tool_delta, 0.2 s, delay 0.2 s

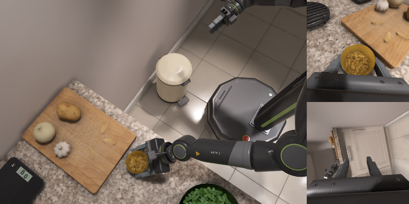R 254 928 725, -76 34 -55, 28 94 20, 46. L -80 850 95, -75 65 -13, -18 0 98, 78. Camera 1784, -3 93 36, 100 3 0

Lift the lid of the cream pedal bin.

R500500500 L507512478498500502494
